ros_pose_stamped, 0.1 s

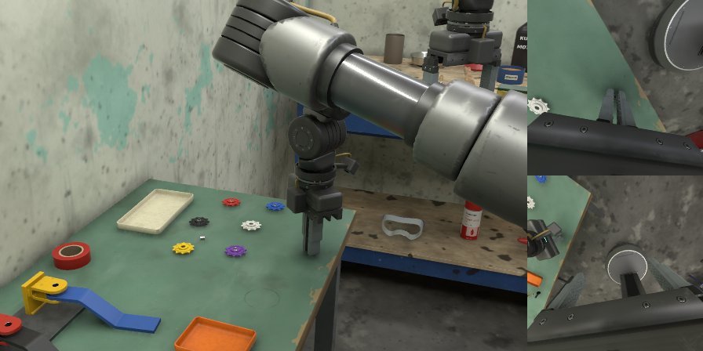R 455 47 266, 0 0 -100, 0 -100 0, 110. L 532 264 16, 0 0 -100, -100 2 0, 7. Camera -227 740 523, 82 -41 -39, -44 -90 1
right_pose: {position: {x: 0.4549, y: 0.0466, z: 0.2665}, orientation: {x: 1.000, y: 0.000, z: 0.000, w: 0.000}}
right_gripper: {position: 0.1100}
left_pose: {position: {x: 0.5316, y: 0.2644, z: 0.0162}, orientation: {x: -0.700, y: 0.714, z: 0.000, w: 0.001}}
left_gripper: {position: 0.0075}

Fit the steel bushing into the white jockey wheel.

right_pose: {position: {x: 0.4548, y: 0.0468, z: 0.2665}, orientation: {x: 1.000, y: 0.000, z: 0.000, w: 0.000}}
left_pose: {position: {x: 0.5342, y: 0.2662, z: 0.0230}, orientation: {x: -0.700, y: 0.714, z: 0.000, w: 0.001}}
left_gripper: {position: 0.0065}
